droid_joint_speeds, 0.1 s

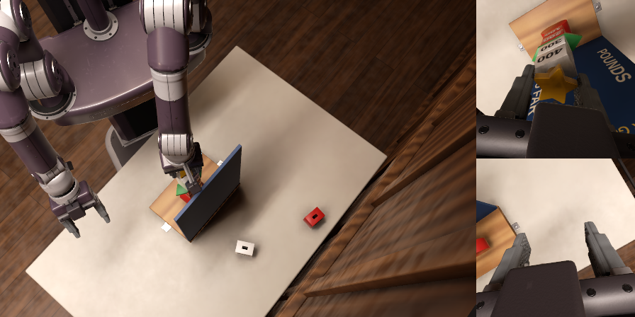R joints 17 -17 71 111 145 14 -160, 367 -248 269, 48 0 -88, 0 -100 0, 71. L joints -29 10 38 100 0 32 -167, 360 25 299, 0 0 -100, 26 97 0, 52. Torso joints 811. Base. Camera 714 -28 1487, -25 15 -96, 47 88 1

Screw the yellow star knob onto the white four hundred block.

[0.00, -0.01, 0.00, 0.01, 0.00, 0.00, 0.00, 0.25, 0.00, 0.00, 0.01, 0.00, -0.01, -0.02, 0.01, 0.31, 0.000, 0.000, 0.000, 0.00]
